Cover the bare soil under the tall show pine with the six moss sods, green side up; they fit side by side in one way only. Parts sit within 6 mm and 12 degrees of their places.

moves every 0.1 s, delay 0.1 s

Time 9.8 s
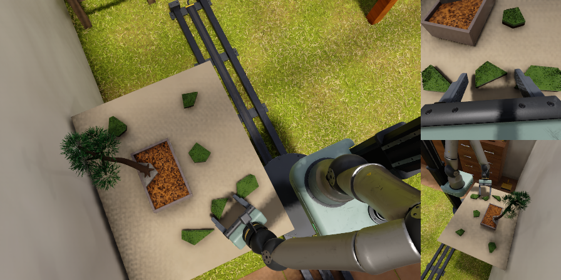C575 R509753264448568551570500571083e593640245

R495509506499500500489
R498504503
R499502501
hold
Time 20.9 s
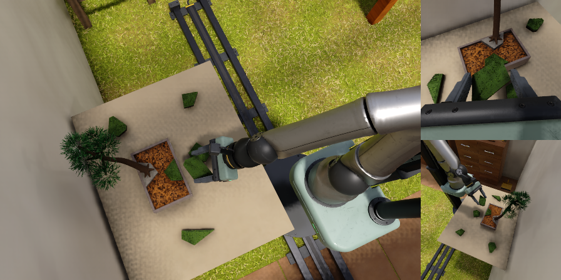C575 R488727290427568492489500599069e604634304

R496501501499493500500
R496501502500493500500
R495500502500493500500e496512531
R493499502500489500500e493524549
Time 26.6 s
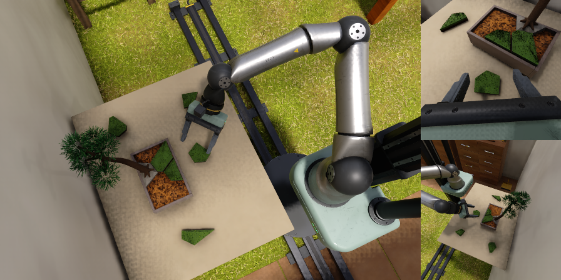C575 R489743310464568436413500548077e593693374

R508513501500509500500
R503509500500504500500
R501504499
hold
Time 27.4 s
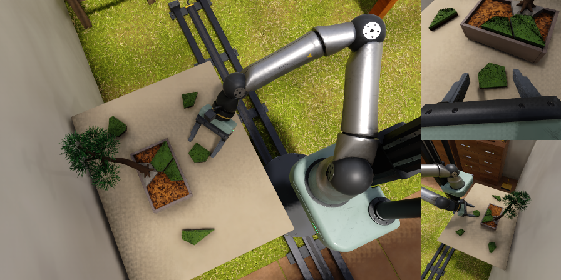C575 R492750309457568441419500559077e601689372

R491519488
R493515490e483495497
R496509493500501499488e489494497
R498504497
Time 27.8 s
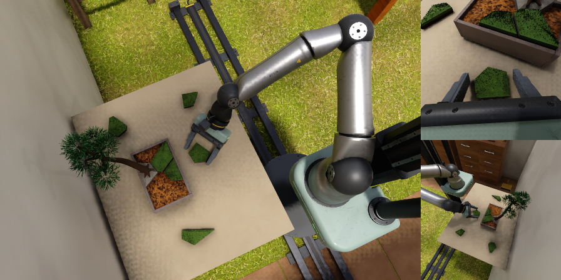C575 R488757305457568441419500559071e594689372

R499502499500500500493
hold
R500499500
R500493500
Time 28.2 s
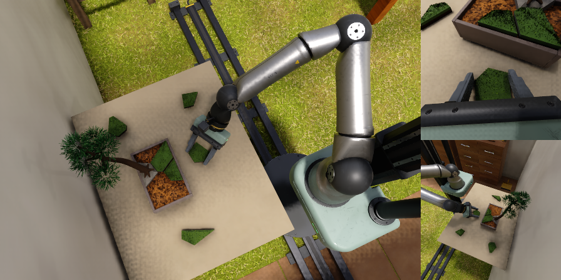C575 R488757304457568441419501559061e593689372

R500484499501501500496
R502472497501505500500e512482492
R505463494500511500500e520473487
R507463491500521500500e525454473
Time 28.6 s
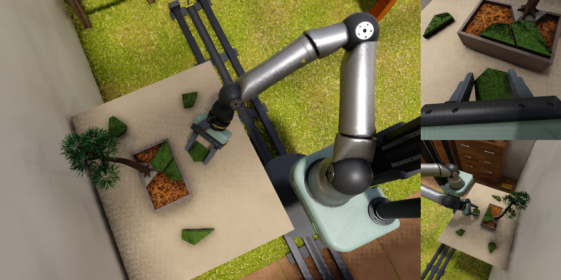C575 R489748303454569444423500564061e595685370

R507469488500528500500e524435454
R505479488500528501500e516430440
R503487490499525501500e507433429
R502491490499522500500e501440418
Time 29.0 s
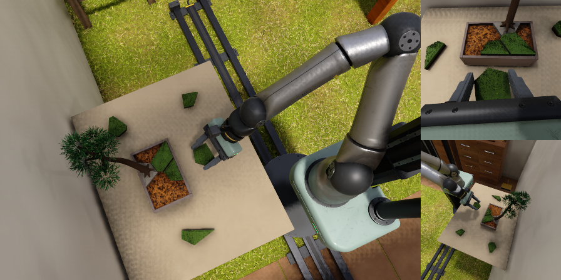C575 R491736298435569466453499588061e604659351

R500493491500519500500
R499495493500517500500
R499496495500516500500
R498498495500513500500
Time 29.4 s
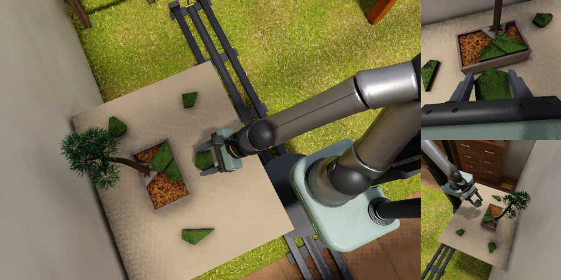C575 R491733295429568486480500598061e603638317

R498500496500510500500
R498499498500508501500
R499499497500507501500
R499499497500507500500
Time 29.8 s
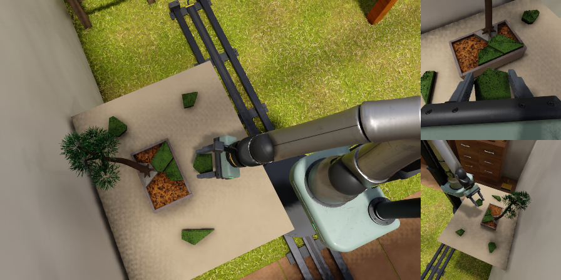C575 R490733293427568497495500600061e601633296

R498499498500506500500
R498500498500504500500
R499499498500504500500
R499498498500504500500
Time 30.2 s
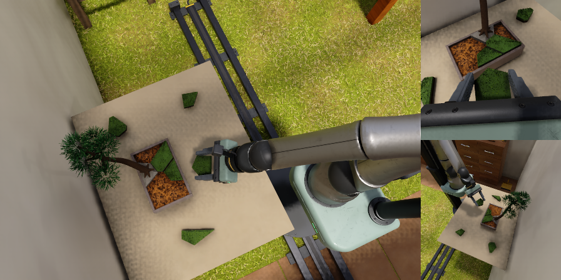C575 R490733292427568502504500600061e600632287

R499499499500504500500
R499500498500504500500
R499500498501504500500
R498499498501505500500
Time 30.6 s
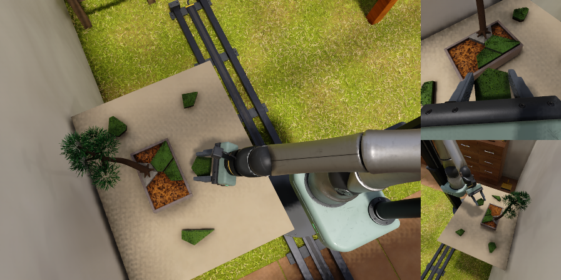C575 R489733292427568507510500599061e599632280

R497499497500506500500
R497500496500508500500
R497501496500510500500
R494501495500515500500
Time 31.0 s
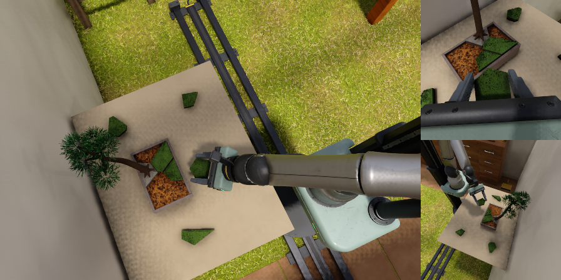C575 R488732290428568515521500598061e598633269

R490501493500520500500
R487503490500525499500
R483504489500529499500
R480505488500531500500
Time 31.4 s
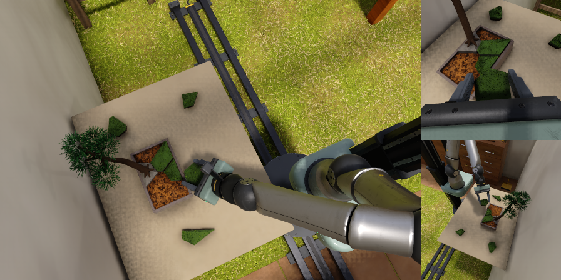C575 R483733287438569538552500586061e592641244

R478507487500532500500
R479509488500529500500
R482510490500524500500
R487509493500518500500
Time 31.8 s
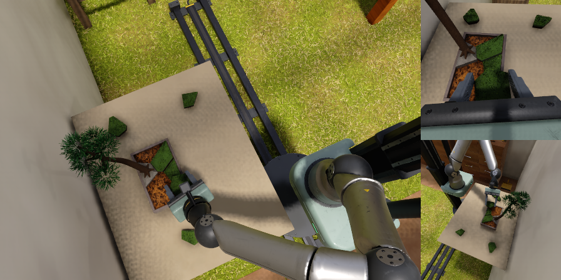C575 R474737282461568562584499554061e577654228

R491509495500511500500
R496507497500505500500
hold
hold
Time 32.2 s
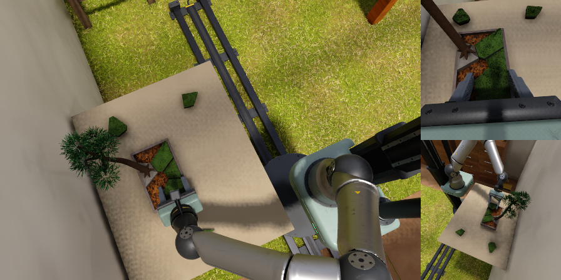C575 R471740280471568567591499541061e567658226

hold
hold
Re498497504
R500501499499501501500
R500502498e498497504
